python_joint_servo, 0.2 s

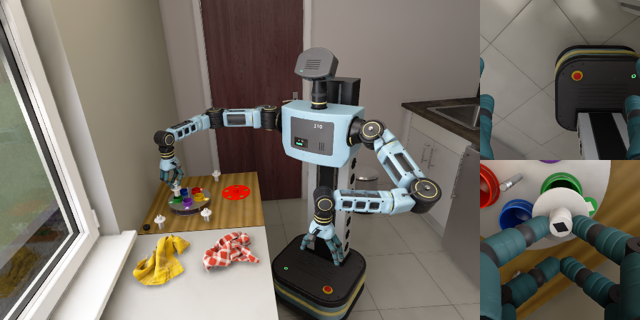R joints 89 71 -91 74 90 -89 8, 494 -496 835, 0 0 -100, 100 -7 -1, 13, tips 19 -14 130, 19 15 131, -19 7 127, -19 -7 128. L joints 42 53 -60 119 -119 93 -33, 390 197 718, 0 0 -100, 0 -100 0, 112, tips 19 66 131, 19 -66 131, -19 -66 131, -19 66 131. Torso joints 577. Base. Camera 1186 568 1493, -67 -61 -42, -65 76 -8
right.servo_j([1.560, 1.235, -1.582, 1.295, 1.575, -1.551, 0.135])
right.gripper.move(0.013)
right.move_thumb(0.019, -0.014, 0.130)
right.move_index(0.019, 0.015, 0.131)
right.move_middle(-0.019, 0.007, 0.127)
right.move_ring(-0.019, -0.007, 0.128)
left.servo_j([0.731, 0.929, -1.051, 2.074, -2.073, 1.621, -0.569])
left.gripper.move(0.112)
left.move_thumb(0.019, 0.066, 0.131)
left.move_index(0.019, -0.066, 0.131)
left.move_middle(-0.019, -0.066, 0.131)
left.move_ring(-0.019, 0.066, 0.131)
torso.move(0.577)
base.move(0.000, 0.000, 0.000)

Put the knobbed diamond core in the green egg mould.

right.servo_j([1.559, 1.236, -1.583, 1.302, 1.566, -1.546, 0.142])
right.gripper.move(0.000)
right.move_thumb(0.019, -0.007, 0.128)
right.move_index(0.019, 0.003, 0.125)
right.move_middle(-0.019, 0.003, 0.126)
right.move_ring(-0.019, -0.004, 0.127)
